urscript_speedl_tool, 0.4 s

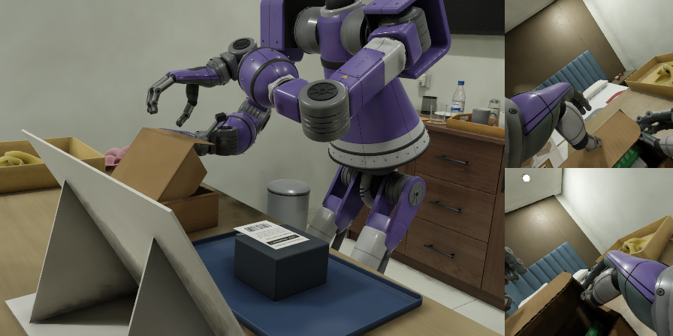R -235 286 1239, -42 20 -89, -90 -19 39, 1, tips 16 37 125, 22 55 125, 4 51 125, -12 47 121. L -184 187 1178, -40 90 -18, 82 44 36, 55, tips 15 -12 125, 21 -82 125, 4 -82 125, -12 -82 122. Base. Camera 417, 1 25 97, 100 -4 0

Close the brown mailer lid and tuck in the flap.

speedl(in_tool([0.000, 0.000, 0.000, 0.00, 0.00, 0.00]), a=5) # right
rq_move(255) # right
set_thumb([0.000, 0.000, 0.000]) # right
set_index([0.000, 0.000, 0.000]) # right
set_middle([0.000, 0.000, 0.000]) # right
set_ring([0.000, 0.000, 0.000]) # right
speedl(in_tool([-0.005, 0.028, 0.050, -0.01, -0.11, -0.25]), a=5) # left
rq_move(107) # left
set_thumb([0.000, 0.000, 0.000]) # left
set_index([0.000, 0.000, 0.000]) # left
set_middle([0.000, 0.000, 0.000]) # left
set_ring([0.000, 0.000, 0.000]) # left
set_base([0.000, 0.000, 0.000])
